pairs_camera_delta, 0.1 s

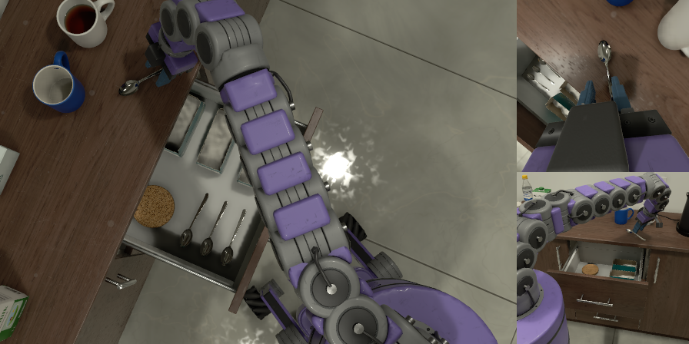R -197 -199 1338, -37 30 88, -49 -87 8, 33. Base. Camera 1592, 0 -9 -100

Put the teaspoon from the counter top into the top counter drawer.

position x=-13 y=-5 z=+11 rotation rx=+0.3 ry=-0.4 rz=+0.2 | base forward=+0 left=+0 turn_left=+0.0
